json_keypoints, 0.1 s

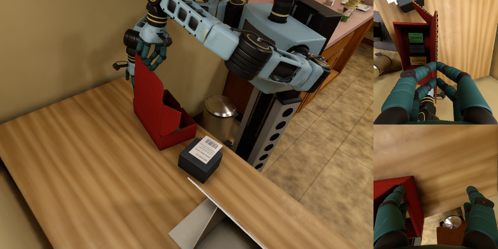R 521 -202 872, 1 -5 -100, 6 -100 5, 112, tips 19 -65 131, 19 66 131, -19 67 131, -19 -67 130. L 512 -14 1096, 15 3 -99, 97 17 15, 0, tips 19 6 131, 19 -5 131, -19 -4 131, -19 6 131. Base. Camera 714 689 1541, -34 -63 -70, -92 37 11
{"right": {"points": [519.6, -196.1, 992.1, 517.1, -136.0, 869.1, 524.8, -267.3, 875.3], "thumb": [18.9, -65.4, 131.2], "index": [18.6, 65.8, 131.2], "middle": [-18.6, 66.6, 131.3], "ring": [-18.6, -67.3, 130.2]}, "left": {"points": [494.2, -17.2, 1214.4, 522.0, -12.5, 1097.4, 502.5, -15.9, 1094.3], "thumb": [18.6, 5.6, 131.1], "index": [18.6, -4.7, 131.3], "middle": [-18.6, -3.8, 131.0], "ring": [-18.6, 6.3, 131.0]}, "base": [0.0, 0.0, 0.000]}

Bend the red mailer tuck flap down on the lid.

{"right": {"points": [521.1, -191.3, 983.3, 517.3, -136.1, 858.1, 525.5, -267.1, 869.4], "thumb": [18.9, -72.4, 128.2], "index": [18.6, 65.7, 131.4], "middle": [-18.6, 66.5, 131.4], "ring": [-18.6, -55.3, 134.3]}, "left": {"points": [473.6, -20.9, 1208.3, 510.4, -14.3, 1093.8, 491.2, -17.7, 1089.2], "thumb": [18.6, -0.6, 128.0], "index": [18.6, 5.4, 126.3], "middle": [-18.6, 4.2, 127.0], "ring": [-18.6, -1.8, 126.9]}}
